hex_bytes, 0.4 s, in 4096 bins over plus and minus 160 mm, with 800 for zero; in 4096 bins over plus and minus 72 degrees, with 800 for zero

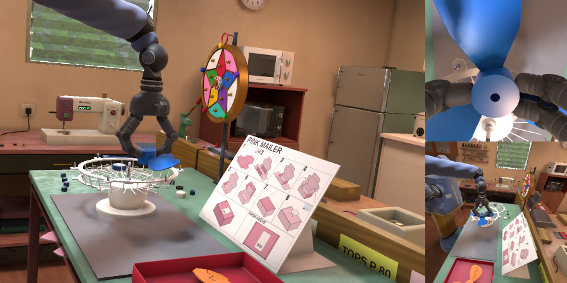R -155 262 1255, 1 100 -1, -87 0 -49, 39, tips 0 -33 159, 15 28 160, -15 28 160. Base. Camera 1333, 2 16 99, 99 -10 0

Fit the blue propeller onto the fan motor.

3787BA8167F97FD76ED71800800800800800800800800800800800800
